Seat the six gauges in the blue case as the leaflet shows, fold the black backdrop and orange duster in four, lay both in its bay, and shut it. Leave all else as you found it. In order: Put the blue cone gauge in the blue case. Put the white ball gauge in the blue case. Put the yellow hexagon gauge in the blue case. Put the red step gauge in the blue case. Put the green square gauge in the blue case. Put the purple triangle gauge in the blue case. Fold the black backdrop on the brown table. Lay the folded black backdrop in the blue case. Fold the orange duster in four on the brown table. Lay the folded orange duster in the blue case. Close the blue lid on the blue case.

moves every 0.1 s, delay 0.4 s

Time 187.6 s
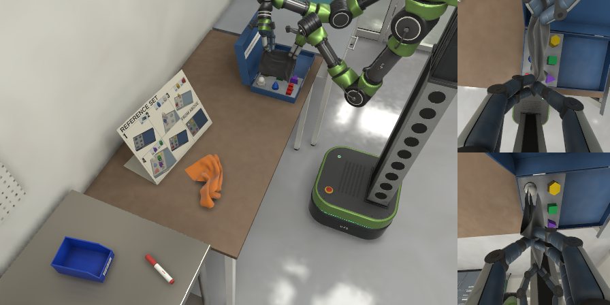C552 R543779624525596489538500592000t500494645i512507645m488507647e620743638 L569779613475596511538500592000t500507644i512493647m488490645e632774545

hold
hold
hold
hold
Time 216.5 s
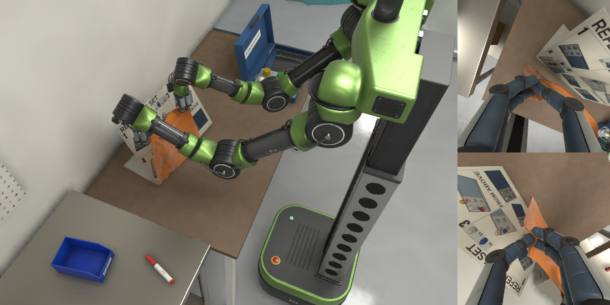C552 R452764514500600499554500416000t500493645i512505647m488506647e539746512 L420764473500600500495500600000t500507644i512498646m488496646e497747438

L501499501
hold
hold
hold
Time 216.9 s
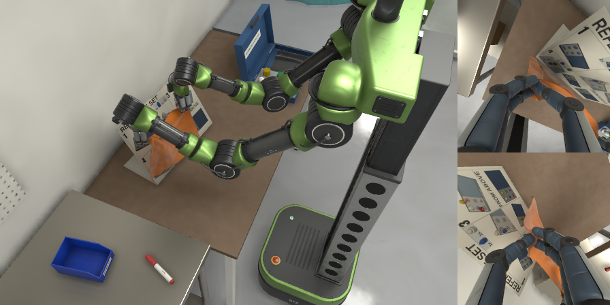C552 R452764514500600499554500416000t500493645i512505647m488506647e539746512 L421764473500600500495500600000t500507644i512498646m488496646e497747438

hold
hold
hold
hold
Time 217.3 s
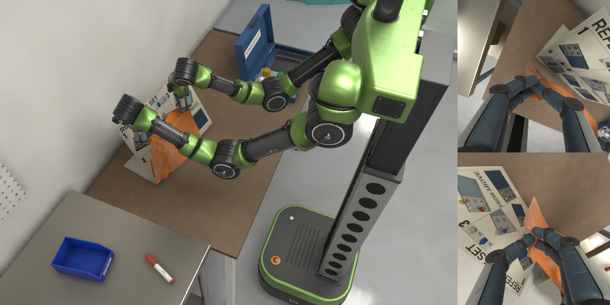C552 R452764514500600499554500416000t500493645i512505647m488506647e539746512 L421764473500600500495500600000t500507644i512498646m488496646e497747438

hold
hold
hold
hold
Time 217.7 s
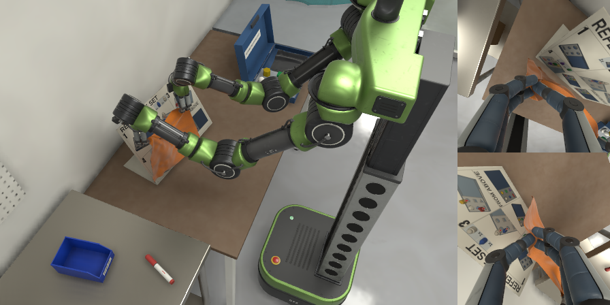C552 R452764514500600499554500416000t500493645i512505647m488506647e539746512 L421764473500600500495500600000t500507644i512498646m488496646e497747438

hold
hold
hold
hold
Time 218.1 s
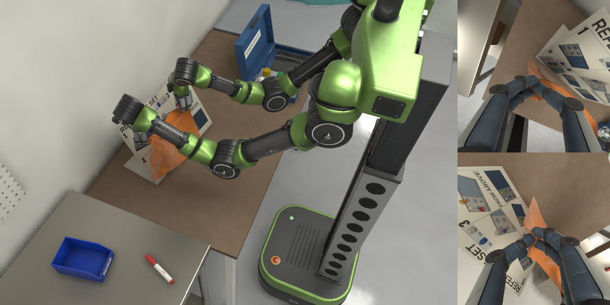C552 R452764514500600499554500416000t500493645i512505647m488506647e539746512 L421764473500600500495500600000t500507644i512498646m488496646e497747438

hold
hold
hold
hold
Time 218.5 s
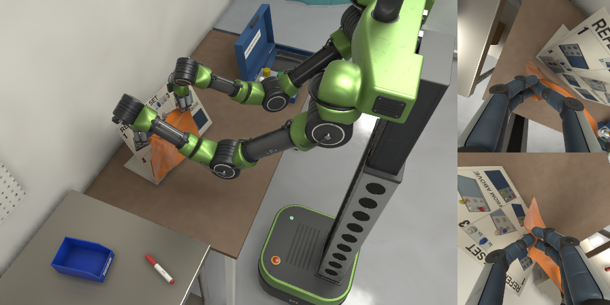C552 R452764514500600499554500416000t500493645i512505647m488506647e539746512 L421764473500600500495500600000t500507644i512498646m488496646e497747438

hold
hold
hold
hold
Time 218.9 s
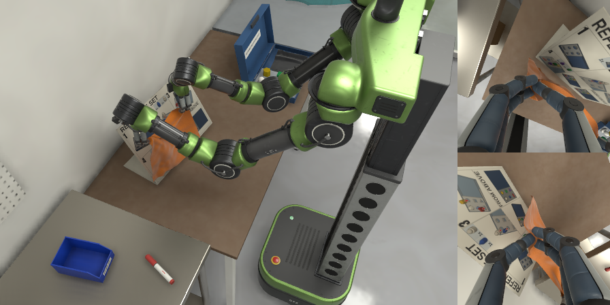C552 R452764514500600499554500416000t500493645i512505647m488506647e539746512 L421764473500600500495500600000t500507644i512498646m488496646e497747438

hold
hold
hold
hold
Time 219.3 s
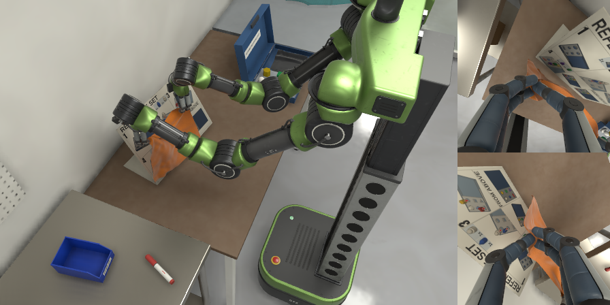C552 R452764514500600499554500416000t500493645i512505647m488506647e539746512 L421764473500600500495500600000t500507644i512498646m488496646e497747438

R505506498 L506506498
R510514494 L510514494
R517527489 L517527488
R523536484 L522536484
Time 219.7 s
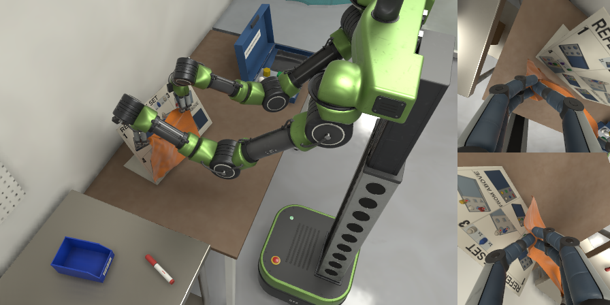C552 R452764514500600499554500416000t500493645i512505647m488506647e539746512 L421764473500600500495500600000t500507644i512498646m488496646e497747438

R529542479 L529542479
R533544475 L534543476
R538542472 L539542472
R542540469 L542540469
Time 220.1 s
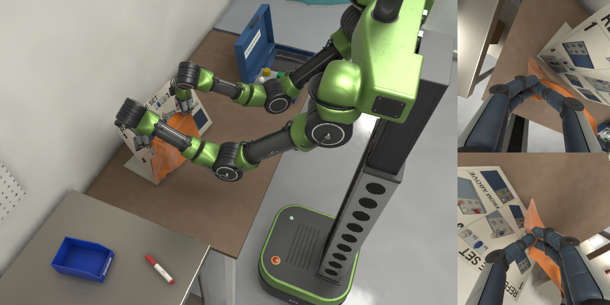C552 R454769512500600499554500416000t500493645i512505647m488506647e542749511 L423769471500600500495500600000t500507644i512498646m488496646e500751437

R544539468 L544539467
R545538467 L544538467
R545538467 L544538467
R544538468 L543537468
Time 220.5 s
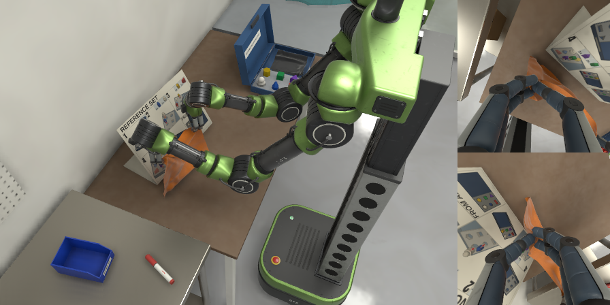C552 R466785502499600500554500416000t500493645i512505647m488506647e557761509 L435785462499600500495500600000t500507644i512498646m488496646e518764430

R541537470 L541536470
R538535472 L539535472
R536534473 L537534473
R535534474 L536534474
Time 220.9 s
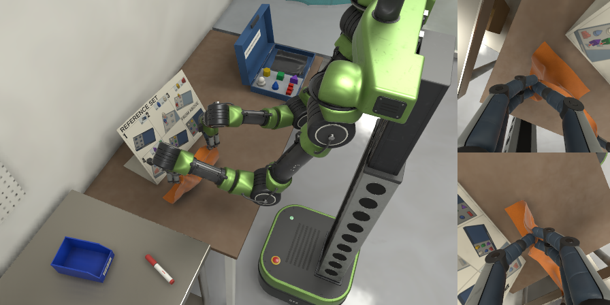C552 R482799491499600500554500416000t500493645i512505647m488506647e570768508 L450799450499600500495500600000t500507644i512498646m488496646e535772425

R535534474 L535534474
R535533475 L534533475
R532530477 L531530477
R528527480 L528527480
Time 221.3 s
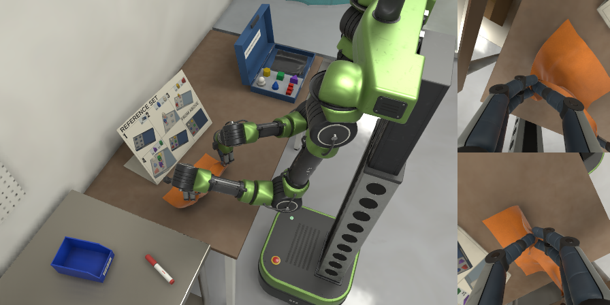C552 R495811481499600500554500416000t500493645i512505647m488506647e580771508 L464811440499600500495500600000t500507644i512498646m488496646e551776422

R524524483 L524524483
R522523485500500499500 L522523484
R521522485 L521522485
R520522485 L521521486
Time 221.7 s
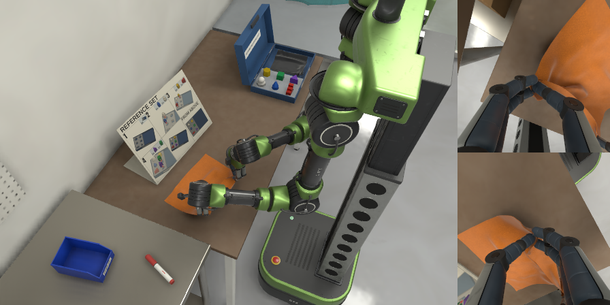C552 R506823472499600500554500416000t500493645i512505647m488506647e586773508 L475823432499600500495500600000t500507644i512498646m488496646e563777422

R518520486 L519519487
R516517489i500483492m500483492 L516517489t500482490m500516492
R511510493t500513493i500491495m500491495 L510510493t500490494i500506496m500508495
Rt500496498i500506499m500505499 Lt500505499i500491499m500493499
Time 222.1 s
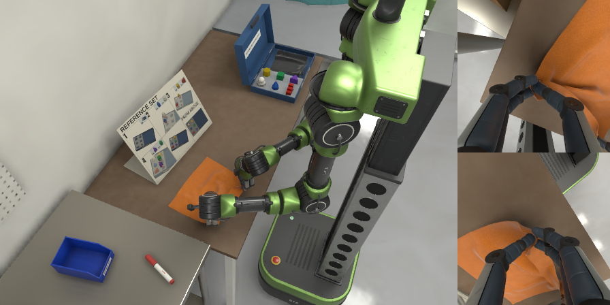C552 R513831466500600500554500416000t500493645i512505647m488506647e589774507 L482831426500600500495500600000t500507644i512498646m488496646e569777423

Rt500484500i500516500m500515500 L502501499t500516502i500481501m500483501
Rt500482500i500518500m500517500 L502500500t500518502i500481501m500481501
Rt500486501m500514501 Li500485501m500486501
Rt500494500i500506500m500506500 Lt500505500i500493500m500494500
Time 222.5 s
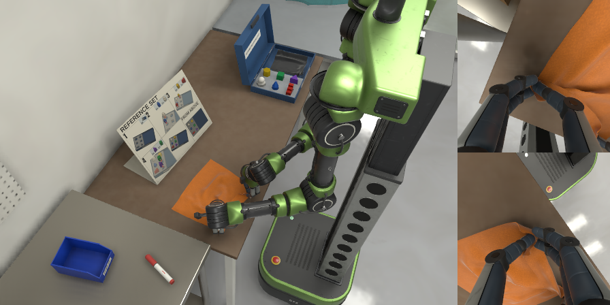C552 R518836463500600500554500416000t500493645i512506647m488507646e590774507 L487837422500600500495500600000t500507644i512497645m488495646e572777424

Rt500499500 Lt500501500i500498500
hold
hold
R501495500 L501494501
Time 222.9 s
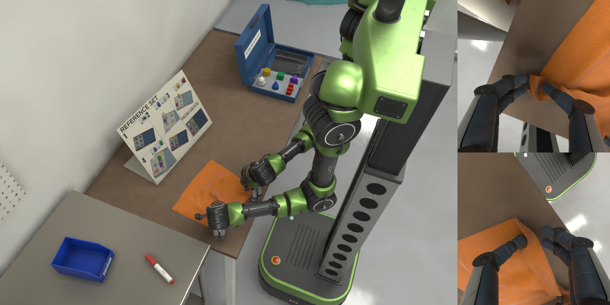C552 R518837463500600500554500416030t500476645i512523646m488522646e590774507 L487837422500600500495500600029t500524645i512478646m488477646e572777424

R501489500 L501488501
R501479500 L501479500
R501472501 L501472500
R502466501 L501466500
R500466502t500495500i500505500m500505500 L500465501500499500500t500505500i500495500m500495500
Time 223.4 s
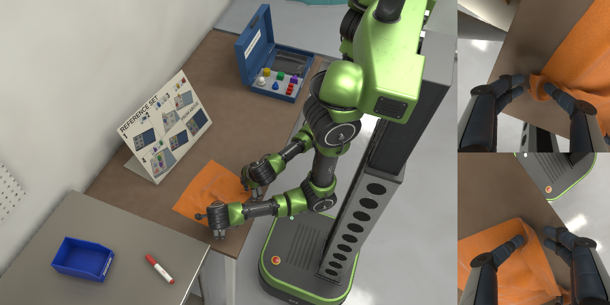C552 R518836463500600500554500416030t500476645i512523646m488523646e590774507 L487836422500600500495500600030t500524645i512477646m488477646e572777424

R495475505500498500500t500492500i500508500m500508500 L496475503500496499500t500508500i500492500m500492500
R488488511500496500500 L490487507500491499500
R478497519500492500500 L480496512500485499500m500496500
R469501527500489501500 L471499516500479500500
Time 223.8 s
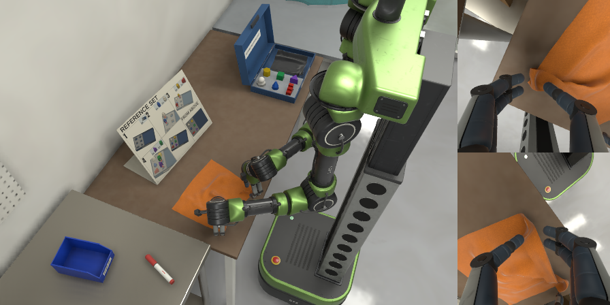C552 R518828463500600500554500416030t500476645i512523646m488523646e590774507 L487828422499600500495500600030t500524645i512477646m488477646e572777424

R459502536500486501500 L463500520500473500500
R453502541500484501500 L459501523500469500500
R453502541500484501500 L456501524500467501500
R458502536500485501500 L455501524500467501500
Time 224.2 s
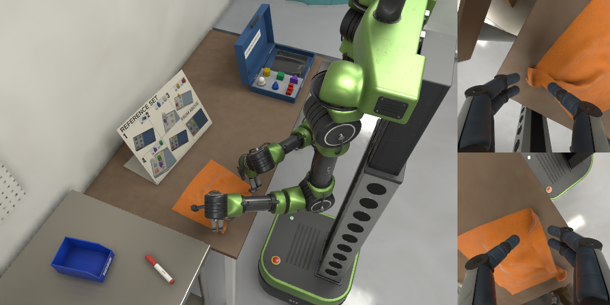C552 R513822467500600500559499419046t500468645i512531646m488531646e589774508 L482822424501600500483500598045t500532645i512469646m488469647e568777423

R467501528500488501500 L458501522500469502500
R477500520500491501500 L461501519500472502500
R488500511 L470501515500478502500
R495499505 L478500511500484502500
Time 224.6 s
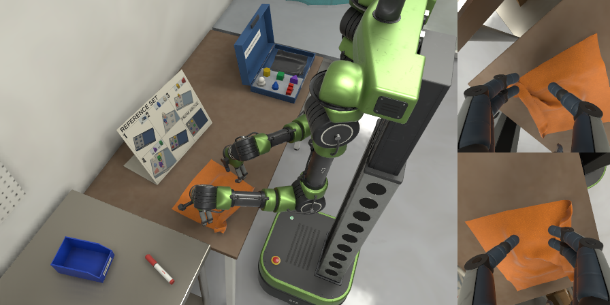C552 R497823480501600499573499431046t500468645i512531646m488531646e584773511 L468823432502600500449501586046t500532645i512469646m488469647e560777422

L489500506500491501500
R501499501 L496499503500496501500
L500499501
hold
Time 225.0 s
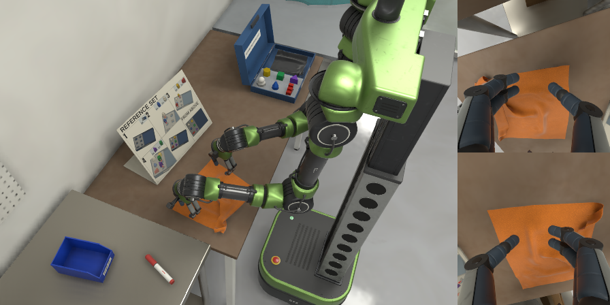C552 R489823486500600499579499439046t500468645i512531646m488531646e581772512 L454823438501600500424501565046t500532645i512469646m488469647e553776423

hold
R506503499500499500500t500502500i500499500m500499500 L508503498500499500500t500498500i500501500m500502500
R512507498500497500500t500506499i500496499m500496499 L517506496500497500500t500494499i500504500m500504499
R520511496500495500500t500502500i500498500m500499500 L529511493500496500500t500498500i500501500m500501500
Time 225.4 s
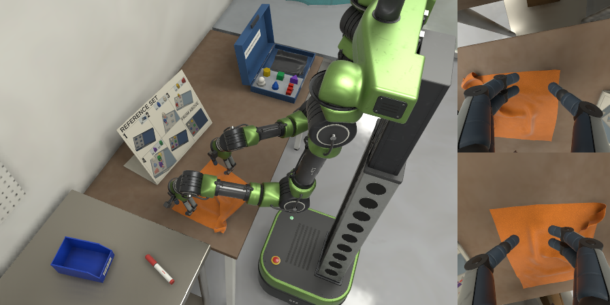C552 R489823487500600499579500439046t500468645i512531646m488531646e581773512 L452823439500600500421500561046t500532645i512469646m488469647e552776423

R526514495500494500500t500499500i500500501 L538514491500494501500t500501500
R529517494500494500500i500501501 L542517490500494501500
R528518495500494500500 L541518491500494500500
R521518496500495501500 L531518493500495500500m500499500
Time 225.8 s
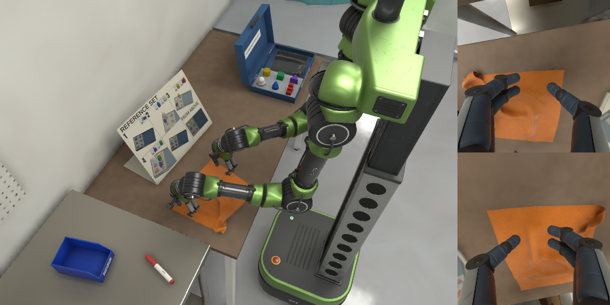C552 R492826486500600500581500441040t500471645i512529646m488529646e584773513 L457825438500600500419500559040t500528645i512471646m488472646e557777423

R514519497 L520519495
R507520499 L510519498
R503518499 L504518499
R501512500 L502512500
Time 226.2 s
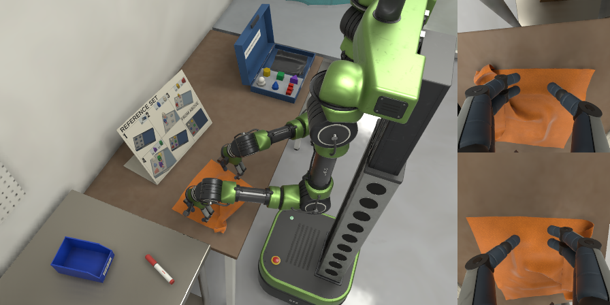C552 R500831484500600500584500446044t500469645i512530647m488529646e590775515 L469831435500600500416500554043t500531645i512470646m488471646e569777422

R501506500
hold
Rt500503500i500496500m500497500 Lt500497500i500503500m500504500
Rt500504500i500495500m500496500 Lt500496500i500504500
